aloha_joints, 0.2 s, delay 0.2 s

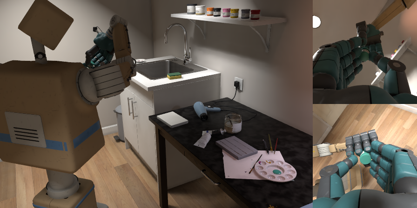R joints 84 -1 51 57 -106 62, 611 170 1173, -11 64 -76, 96 -14 -25, 34, tips 0 -33 180, 43 26 184, 14 26 184, -14 26 184, -43 26 184. L joints 29 18 63 -16 81 89, 605 198 1136, 16 -55 82, 1 -83 -56, 16, tips 0 23 179, 43 -19 183, 14 -19 183, -14 -19 183, -43 -19 183. Torso joints 490. Camera -755 -709 1525, 87 33 -37, 33 -94 -5
[0.506, 0.313, 1.096, -0.279, 1.406, 1.557, 0.10, 0.000, 0.023, 0.179, 0.043, -0.019, 0.183, 0.014, -0.019, 0.183, -0.014, -0.019, 0.183, -0.043, -0.019, 0.183, 1.463, -0.017, 0.897, 0.993, -1.852, 1.078, 0.22, 0.000, -0.033, 0.180, 0.043, 0.026, 0.184, 0.014, 0.026, 0.184, -0.014, 0.026, 0.184, -0.043, 0.026, 0.184, 0.490]

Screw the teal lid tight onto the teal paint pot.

[0.505, 0.312, 1.097, -0.278, 1.404, 1.555, 0.00, 0.000, 0.006, 0.172, 0.043, -0.012, 0.180, 0.014, -0.012, 0.180, -0.014, -0.012, 0.180, -0.043, -0.012, 0.180, 1.460, -0.015, 0.901, 0.999, -1.851, 0.965, 0.23, 0.000, -0.033, 0.181, 0.043, 0.029, 0.184, 0.014, 0.029, 0.183, -0.014, 0.029, 0.184, -0.043, 0.029, 0.184, 0.490]
